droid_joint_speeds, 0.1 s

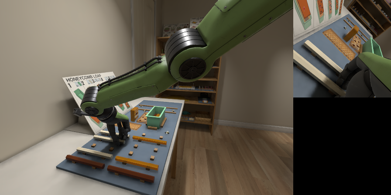R joints 28 41 30 -83 101, 327 -634 28, -13 8 -99, -66 -75 3, 21, tips 15 29 124, 24 64 125, 6 65 125, -10 40 66. Torso joints 834. Base. Camera 422 -135 330, -38 -89 -25, -92 39 -1

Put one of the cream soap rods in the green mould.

[0.00, 0.00, 0.00, 0.00, 0.00, 0.88, -0.001, 0.026, 0.000, 0.000, -0.026, 0.000, 0.000, -0.020, 0.000, 0.000, 0.000, 0.000, 0.000, 0.000, 0.000, 0.00]
